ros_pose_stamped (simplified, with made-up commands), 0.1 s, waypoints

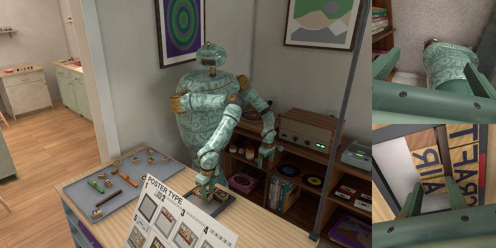R 409 -382 900, -1 0 -100, -6 100 0, 39. L 331 207 762, 0 0 -100, 0 -100 0, 110. Base. Camera 1098 -1056 1711, -70 57 -42, 65 76 -4
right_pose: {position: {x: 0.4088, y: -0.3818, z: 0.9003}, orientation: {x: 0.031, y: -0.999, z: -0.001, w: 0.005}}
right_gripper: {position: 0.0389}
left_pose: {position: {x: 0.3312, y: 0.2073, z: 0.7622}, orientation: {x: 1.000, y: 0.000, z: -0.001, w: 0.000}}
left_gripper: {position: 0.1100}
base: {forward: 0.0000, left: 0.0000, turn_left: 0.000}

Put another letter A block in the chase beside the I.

right_pose: {position: {x: 0.4067, y: -0.3808, z: 0.8958}, orientation: {x: 0.031, y: -1.000, z: 0.000, w: 0.004}}
right_gripper: {position: 0.0489}
left_pose: {position: {x: 0.3308, y: 0.2074, z: 0.7633}, orientation: {x: 1.000, y: 0.000, z: 0.000, w: 0.000}}
base: {forward: -0.0001, left: -0.0001, turn_left: 0.000}
